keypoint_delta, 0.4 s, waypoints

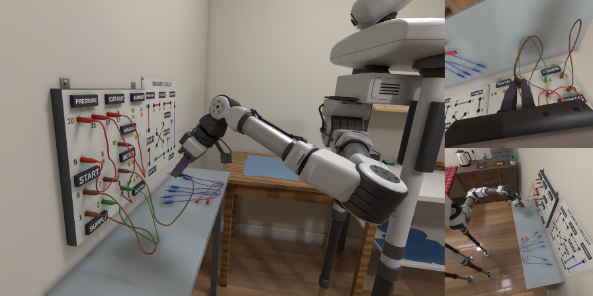R -114 238 658, -56 82 14, -24 0 -97, 10. Base. Camera 1247, 1 24 97, 100 -6 0

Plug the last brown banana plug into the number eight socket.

R446460452493500476501500495 B500500500
